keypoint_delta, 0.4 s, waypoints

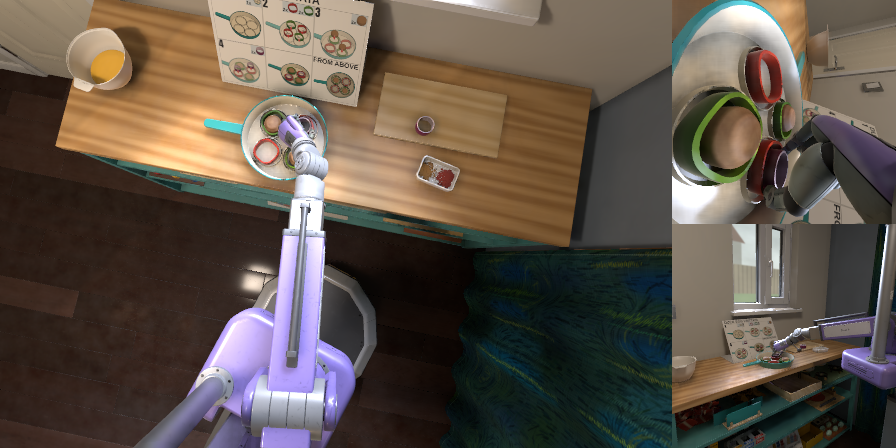R -110 1066 373, 30 75 59, -89 0 45, 25, tips 14 14 122, 15 75 123, 7 33 70, -8 28 64, -17 31 56. Base. Camera 1105, 0 100 8, 100 0 0

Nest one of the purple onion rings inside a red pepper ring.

R500498500504500498496499502t500499500i500501500m500500500r500500499l499500500
